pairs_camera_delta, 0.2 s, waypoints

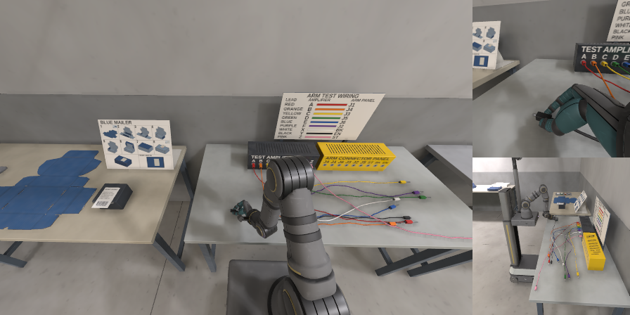R -7 252 788, -69 41 59, 20 -68 70, 3, tips 13 27 104, 14 47 105, 6 37 55. Base. Camera 760, 0 -71 -70

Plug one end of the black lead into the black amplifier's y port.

position x=+12 y=-58 z=+10 rotation rx=+0.0 ry=+5.7 rz=+4.9 grip=-3 thumb thumb_x=+1 thumb_y=+12 thumb_z=-3 index index_x=+2 index_y=-9 index_z=-3 middle middle_x=+0 middle_y=+0 middle_z=-1
